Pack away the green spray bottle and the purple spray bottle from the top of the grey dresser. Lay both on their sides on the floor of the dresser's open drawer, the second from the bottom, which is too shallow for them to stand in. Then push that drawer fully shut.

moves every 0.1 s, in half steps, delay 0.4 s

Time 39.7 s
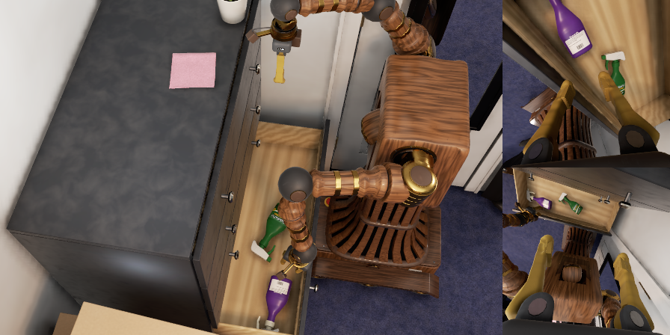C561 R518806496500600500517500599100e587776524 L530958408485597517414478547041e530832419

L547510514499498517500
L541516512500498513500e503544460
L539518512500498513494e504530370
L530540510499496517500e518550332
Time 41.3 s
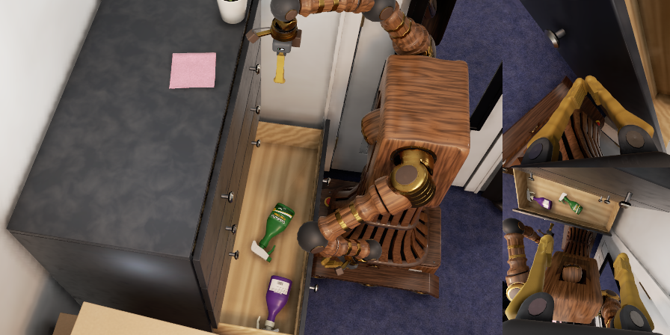C561 R518806496500600500517500599100e587776524 L559983418439578510431441541000e544886402

L471498505502500501500e491476478
L461498508e488470483
L444498510504502501500
L428498515506504502500
L408498518510508503500
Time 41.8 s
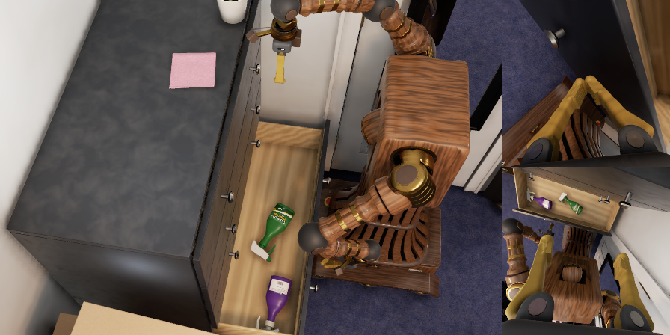C561 R518806496500600500517500599100e587776524 L558983419439579510431441541000e544885401

L387498522515510507500
L375498525518514506500
L372496525521516506500
L368496527522518507500
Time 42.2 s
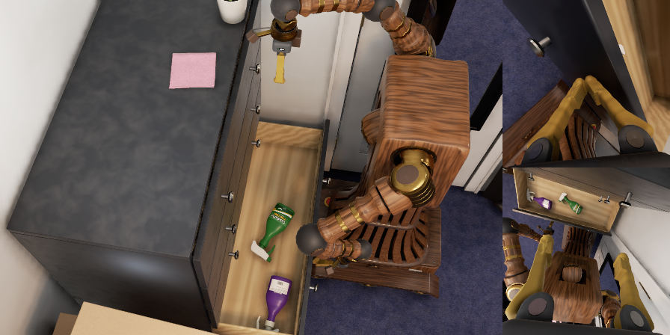C561 R518806496500600500517500599100e587776524 L550983420439579512431440541000e542881399

L365494528524518508500e494480495
L365492528524516508500
L368492527524516508500
L371492527522516507500
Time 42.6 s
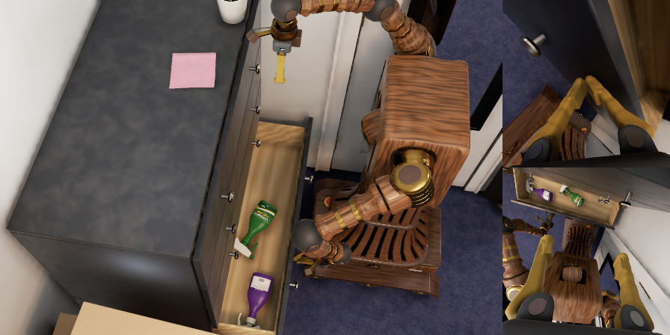C561 R518806496500600500517500599100e587776524 L532984424439576524435435539000e539873399

L376490526522516507500
L391490524520514507500
L409490521515510507500
L431490515512508504500
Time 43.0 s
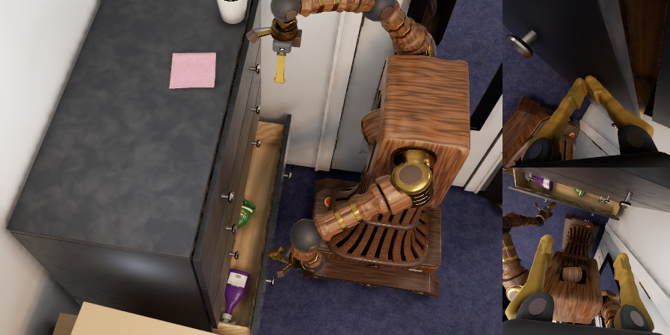C561 R518806496500600500517500599100e587776524 L510984428440569540441428536000e538871397

L452490513509506505500
L470490510
hold
hold
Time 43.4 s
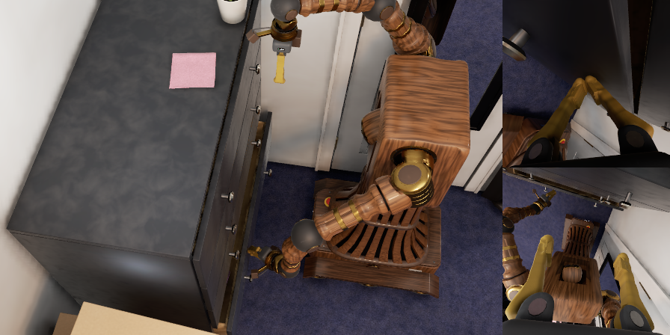C561 R518806496500600500517500599100e587776524 L492984431442562553446422532000e539874399

hold
hold
L491490505
L487490507
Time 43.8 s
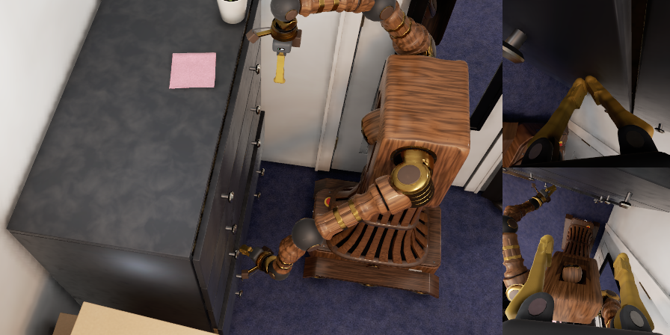C561 R518806496500600500517500599100e587776524 L486984432443560557448421531000e540877401

L484490508
L485490506
L487490507
L488490506
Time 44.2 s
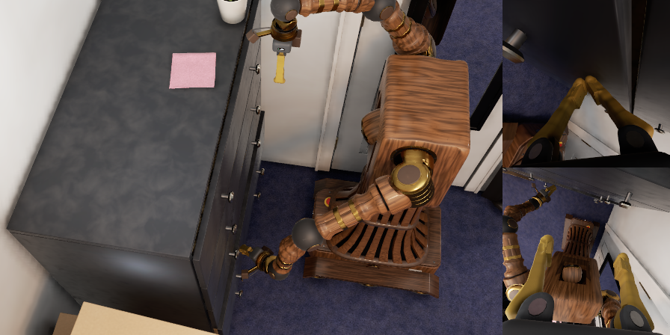C561 R518806496500600500517500599100e587776524 L486984432443559557448420531000e540877401

L488490506
L488490506
L488490506
L488490506
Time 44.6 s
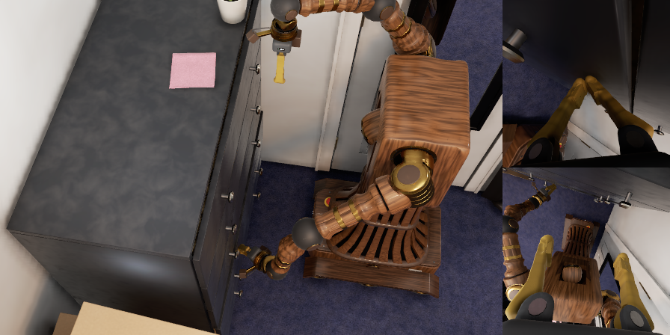C561 R518806496500600500517500599100e587776524 L484984433443559557448420531000e540877401

L488490506
L488490506
L488490506
L485490506
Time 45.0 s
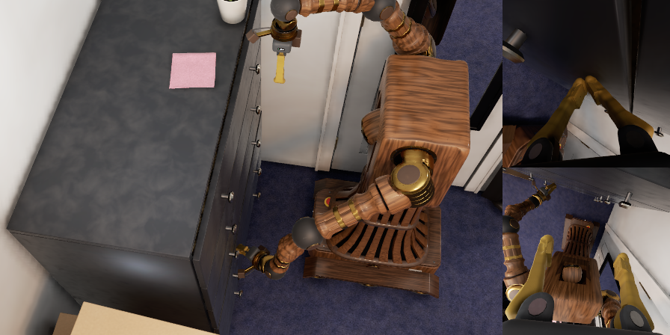C561 R518806496500600500517500599100e587776524 L483984433443559557448420531000e540878402

L504496501500500500500
hold
hold
hold
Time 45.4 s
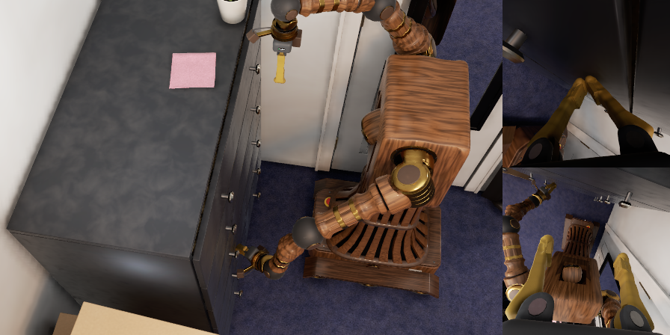C561 R518806496500600500517500599100e587776524 L482984433443559557448420531000e540878402

hold
hold
L506496499
L514494498
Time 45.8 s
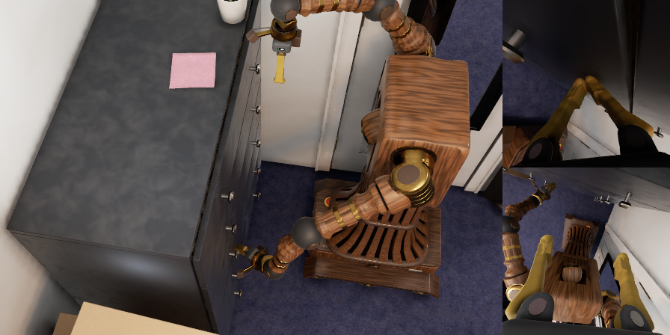C561 R518806496500600500517500599100e587776524 L482984433443560557448421531000e540878402

L528492496500500500540
L553486493
L574480489500500500540
L589472485500500500540
L596468483500500500540
L587468486500500500540
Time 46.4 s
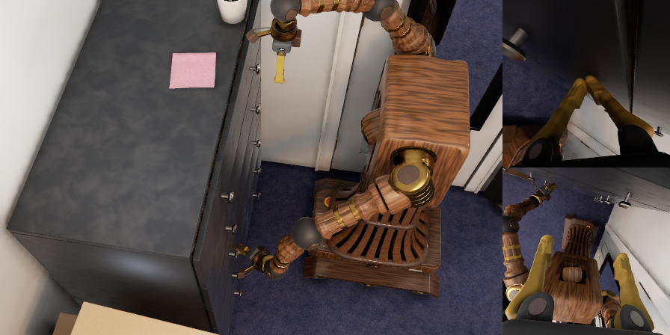C561 R518806496500600500517500599100e587776524 L484983433443559557448420531000e540877401

L567472491502500501533
L541480496
hold
L508496499500502500500
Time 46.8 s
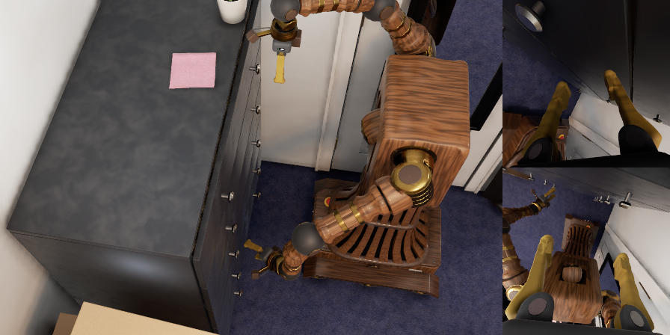C561 R518806496500600500517500599100e587776524 L497980430443560556448421531067e539871394

hold
hold
hold
hold
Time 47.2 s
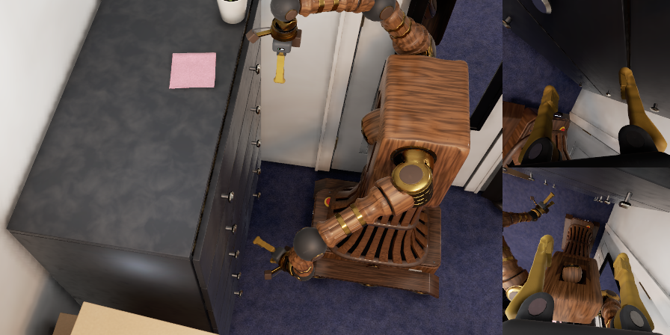C561 R518806496500600500517500599100e587776524 L505976429442559556448420531100e540868389

hold
hold
hold
hold
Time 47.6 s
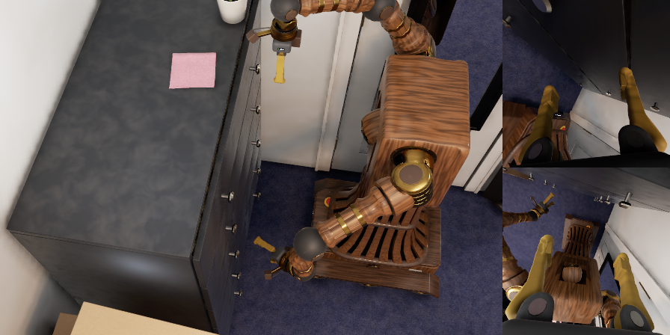C561 R518806496500600500517500599100e587776524 L506976429443559557448420531100e540868389

hold
hold
hold
hold
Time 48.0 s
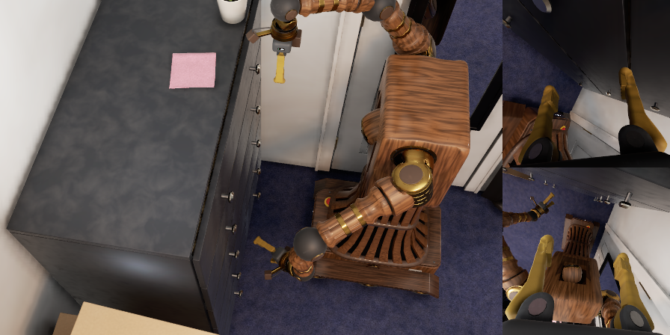C561 R518806496500600500517500599100e587776524 L506976429443559557448420531100e540868389

hold
hold
hold
hold
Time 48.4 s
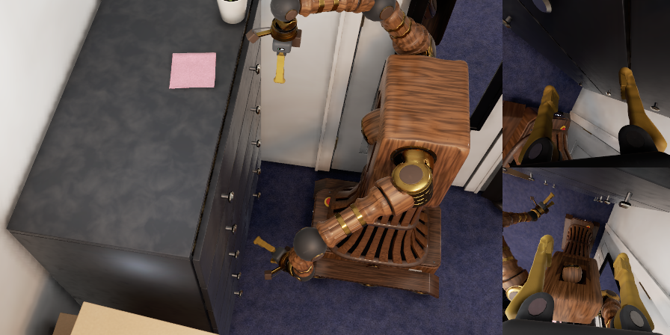C561 R518806496500600500517500599100e587776524 L506976429443559557448420531100e540868389

done
